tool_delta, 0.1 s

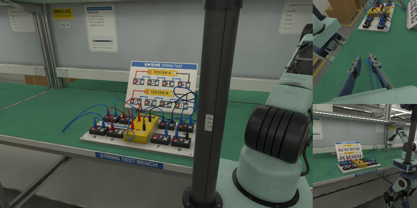R 517 351 803, -71 67 -20, -27 -1 96, 28. Base. Camera 1357, 0 37 93, 100 1 0

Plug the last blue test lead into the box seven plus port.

R455490528498503502500 B500500500
